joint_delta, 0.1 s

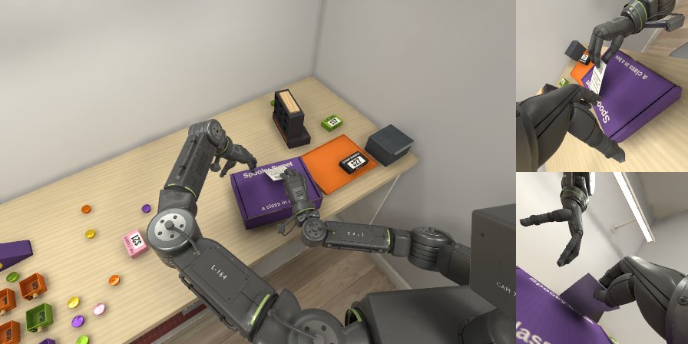R joints 47 -5 -82 77 -55 -67 94, 565 186 128, 86 20 -46, 45 10 89, 0, tips 12 35 104, 17 44 105, 3 43 105, -10 41 101, -23 40 92. L joints 86 53 -87 68 112 -73 -67, 586 327 140, 3 16 -99, -24 96 14, 81, tips 12 11 103, 18 -89 104, 3 -90 105, -11 -90 102, -23 -85 87. Torso joints 741. Base. Camera 16 292 865, 62 -3 -79, -7 -100 -2

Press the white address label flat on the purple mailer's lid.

R485503467481457481549500t501511496i500492497m501496498r500500500l500501500 L493457486539473553587500t499500500i500500500r500500501l499498499 B500500500
